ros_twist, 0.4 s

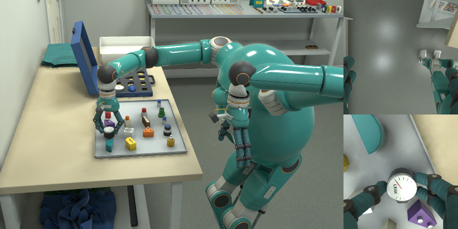R 606 -67 42, 0 0 -100, 82 -57 0, 37, tips 0 -27 146, 12 27 147, -12 28 147. L 325 425 211, 1 0 -100, 0 -100 0, 126, tips 0 75 145, 12 -74 147, -12 -74 147. Base. Camera 812 1285 827, -29 -84 -46, -95 31 4

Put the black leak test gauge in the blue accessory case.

right_twist: {linear: {x: -0.065, y: -0.144, z: 0.127}, angular: {x: 0.01, y: -0.01, z: -0.42}}
right_gripper: {position: 0.022}
right_thumb: {thumb_x: 0.000, thumb_y: 0.004, thumb_z: -0.002}
right_index: {index_x: 0.000, index_y: 0.000, index_z: 0.000}
right_middle: {middle_x: 0.000, middle_y: -0.003, middle_z: -0.002}
left_twist: {linear: {x: 0.000, y: 0.000, z: 0.000}, angular: {x: 0.00, y: 0.00, z: 0.00}}
left_gripper: {position: 0.126}
left_thumb: {thumb_x: 0.000, thumb_y: 0.000, thumb_z: 0.000}
left_index: {index_x: 0.000, index_y: 0.000, index_z: 0.000}
left_middle: {middle_x: 0.000, middle_y: 0.000, middle_z: 0.000}
cmd_vel: {linear: {x: 0.000, y: 0.000}, angular: {z: 0.000}}
